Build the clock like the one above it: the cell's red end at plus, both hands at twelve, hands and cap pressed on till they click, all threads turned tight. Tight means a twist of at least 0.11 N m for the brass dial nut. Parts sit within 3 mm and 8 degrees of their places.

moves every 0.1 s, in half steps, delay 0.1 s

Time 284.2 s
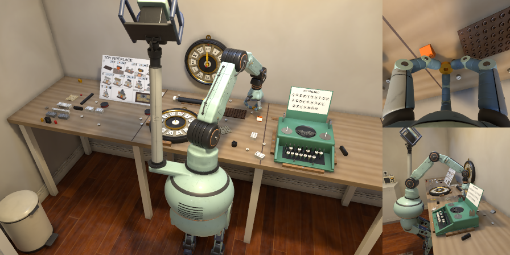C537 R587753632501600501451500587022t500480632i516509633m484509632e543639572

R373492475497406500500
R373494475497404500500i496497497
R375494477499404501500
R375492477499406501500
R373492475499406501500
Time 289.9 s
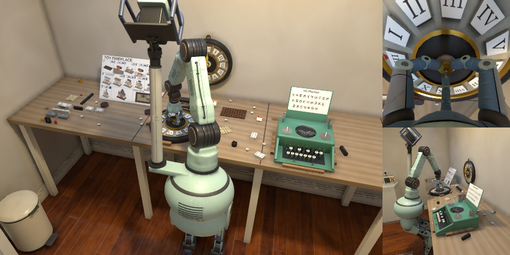C537 R473759609500600500421501439021t500481632i517507632m484508632e501627564

R500500500499612501500
R501500499500610500500
R501500499500612500500
R499500499500610503500
R499500499500612503500
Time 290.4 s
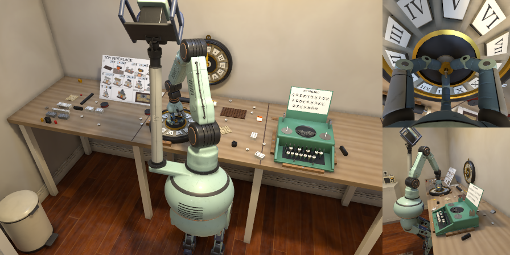C537 R473759609501600500404501527020t500481632i516508632m484508632e501627564

R501500499500610500500
R500502500500610500500
R500502500500610503500
R499500499500610503500i492496495
R499500499499610501500
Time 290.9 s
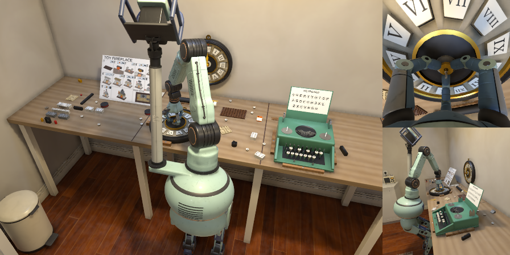C537 R473759609500600500475500597020t500481632i517508632m484508632e501627564

R499500499500610500500
R500500500500610500500
R500500500501610501500
R500500500500612503500
R499500499499610501500
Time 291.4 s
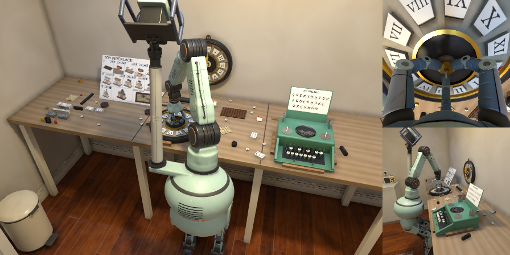C537 R473759609500600501570499571020t500481632i516508632m484508632e501627564

R500500500500610500500
R500500500500608500500
R500500500501608501500
R500500500501606501500
R499500499499588501500
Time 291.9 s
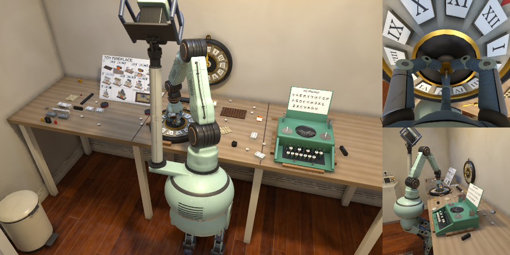C537 R473759609500600501594500467020t500481632i516508632m484508632e501627564

R499500499499562501500
R500500500500534500500
hold
hold
hold
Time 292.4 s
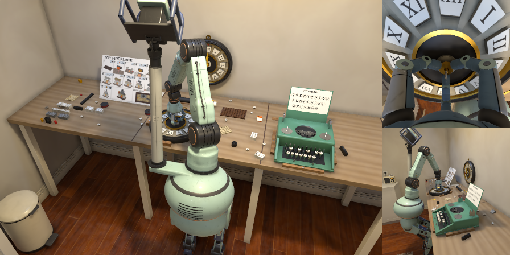C537 R473759609500600500574500433020t500481632i516508632m484508632e501627564

Rt500502499i496498498m503498499
Rt500499500i499500500m501500500
Rt500498500i502501500m498501500
Rt500496500i503502500m496502500
hold
hold
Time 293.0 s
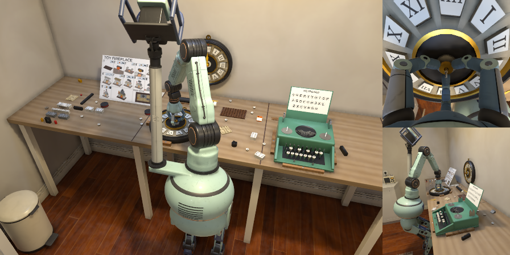C537 R473759609500600500575500433026t500478632i519510632m482510632e501627564

Ri501501500m499501500
Ri501501500m499501500
R500500500500488500500i501501500m499501500
R500500500500464500500
R500500500500432500500i500501500
R500500500501404499500m500501500
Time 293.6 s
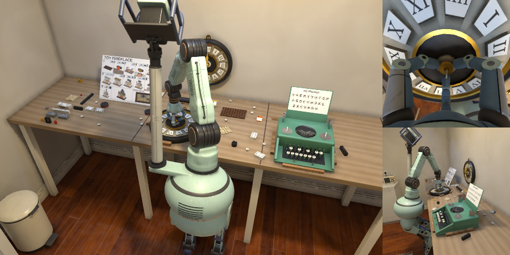C537 R473759609500600500586500449031t500476632i521511632m479511632e501627564

R500500500501388499500
R500500500500382500500
R500500500499380499500
R501500501500382497500
R500502500501382499500
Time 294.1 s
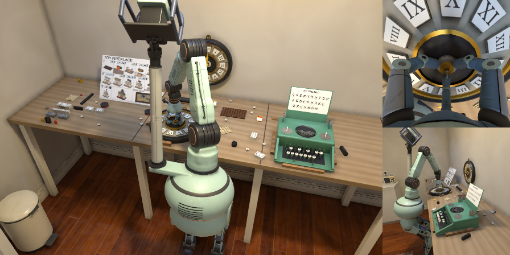C537 R473759609500600500587500550031t500476632i520512632m480512632e501627564

R500500500500380500500
R500500500500382500500
R500500500501382499500
R500500500500380497500
R500500500500382497500
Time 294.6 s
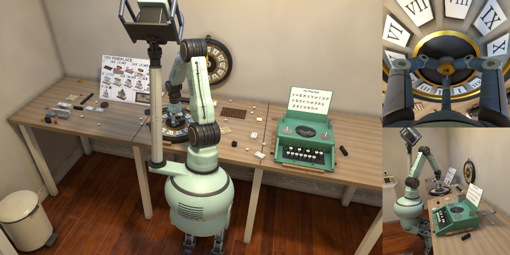C537 R473759609500600501494499600031t500476632i520512632m480512632e501627564

R500500500499380499500
R500500500500382500500
R500500500500380500500
R500500500501380499500
R500500500501380499500
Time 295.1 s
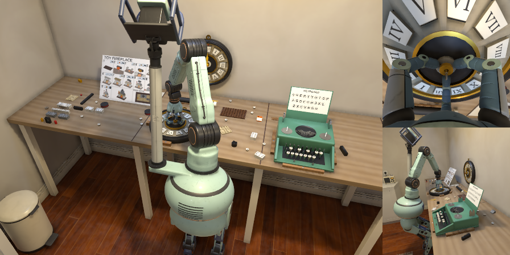C537 R473759609500600500413500549031t500476632i520512632m480512632e501627564

R500500500500380497500
R500500500500382497500
R500500500500380500500
R500500500500380500500
R500500500501380499500
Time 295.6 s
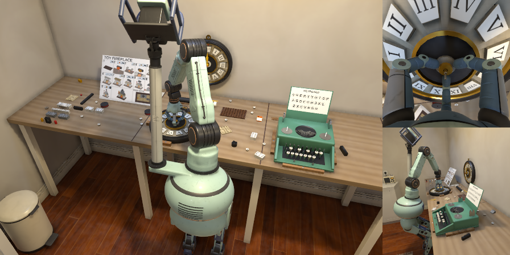C537 R473759609500600500425500434031t500476632i520512632m480512632e501627564

R500500500501380499500
R500500500501380499500
R500500500501394499500
R500500500500418497500
R500500500499448499500t500505500i496498500m504498500
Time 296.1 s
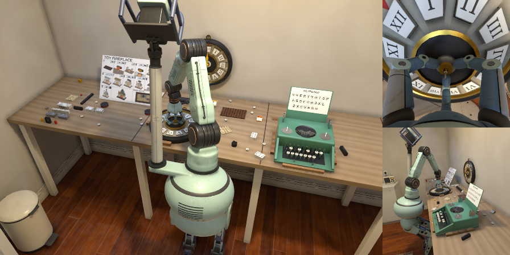C537 R473759609500600501512500401031t500476632i520512632m480512632e501627564

R500500500500478500500
Ri496498500m504498500
Rt500498500i496497500m504497500
Rt500498500i500499500m504497500
Rt500499500i499499500m500499500
Rt500504499i497498498m502499498
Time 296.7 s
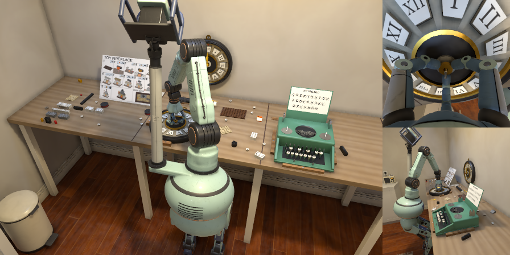C537 R473759609501600500535500406023t500478632i517509633m484509633e500627564

Rt500506497i494497496m504498496
R500500500500512500500
R500500500500534500500t500505498i494496497m505497497
R500500500499560501500i495496497
R500500500499588501500
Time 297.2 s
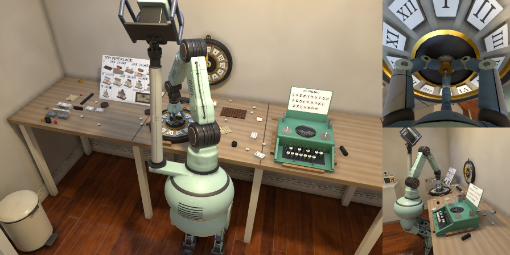C537 R473759609501600500511500401021t500480632i516509632m485509632e500627564

R500500500500606500500
R500500500500610500500t500505497i494496496m505496497
R500500500501612501500t500506497i493495495m506495496
R500500500500610503500
R501500499499612501500
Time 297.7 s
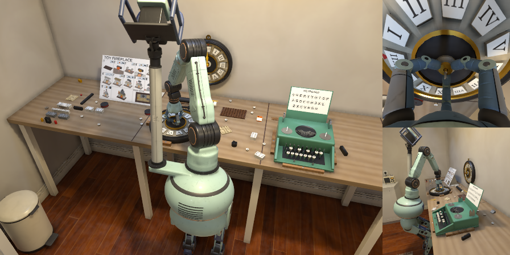C537 R473759609500600500422500437020t500480632i515509632m485509632e500627564

R501500499499612501500
R500500500500612500500m506495496
R500500500500612500500
R500500500499610501500
R501500499500612503500
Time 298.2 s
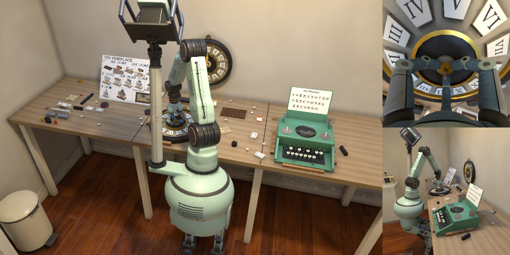C537 R473759609500600500403500526020t500481632i515509632m485509632e500627564

R501500499501610501500
R500500497500612500500
R499500499499612501500
R500502500500612503500
R501502499501610501500
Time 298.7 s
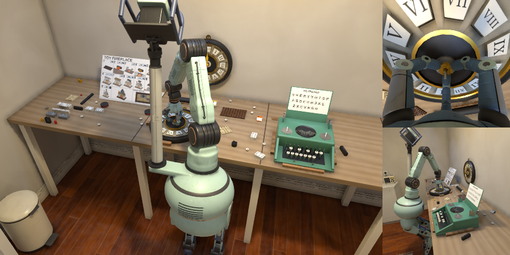C537 R473759609500600500483500599020t500481632i515509632m485509632e501627564

R500500497500612500500
R499500499499610501500
R500502500500612503500
R500502500501610501500
R499500499500610500500
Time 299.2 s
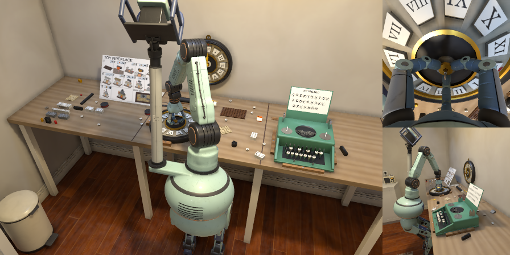C537 R473759609500600501577500564020t500481632i515509632m485509632e501627564

R499500499499610501500i494494496m505494496
R499500499499610501500
R500500500500610500500
R500500500500610500500
R499500499501598501500
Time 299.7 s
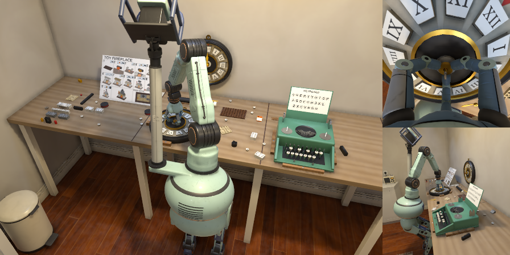C537 R473759609500600500594500467020t500480632i516509632m485509632e500627564

R500500500501576501500
R500500500500548500500
hold
R500500500500504500500
hold
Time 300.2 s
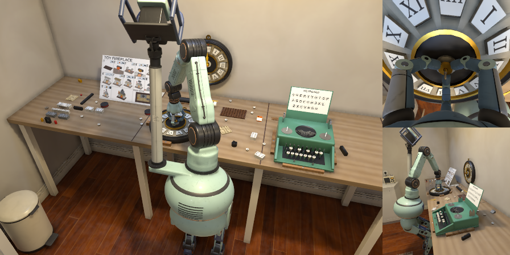C537 R473760609500600501575500434020t500480632i516508632m485509632e500627564

hold
Rt500503498i497497498m503497498
Rt500501500i499500500m501500500
Rt500498500i502501500m498501500
Rt500496500i504502500m496502500
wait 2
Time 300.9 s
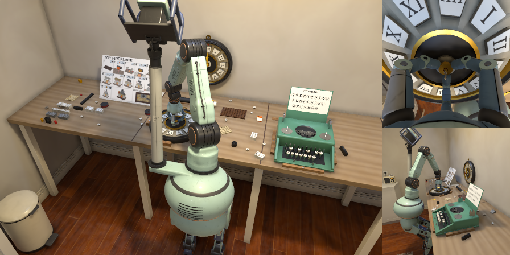C537 R473760609500600501575500434026t500477632i518510632m483510632e500627564

Ri502501500m498501500
Ri501501500
R500500500500486500500
R500500500500464500500
R500500500500434500500m499501501
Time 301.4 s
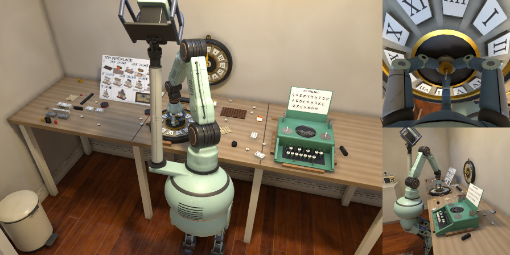C537 R473760609500600501580500440031t500476632i520511632m480511632e500627564

R500500500500404497500
R500500500500388497500
R500500500500382500500
R500500500500380500500
R500500500500382500500
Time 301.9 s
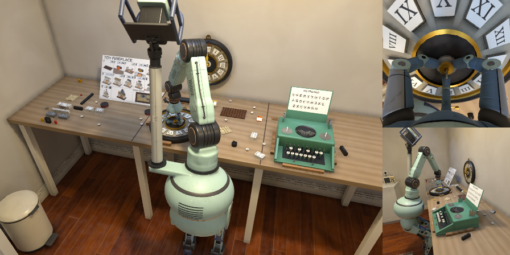C537 R473759609500600501595500530031t500476632i520511632m480512632e500627564

R500500500501380499500
R500500500501380499500
R500500500500380497500m499500500
R500500500499380499500
R500500500499380499500
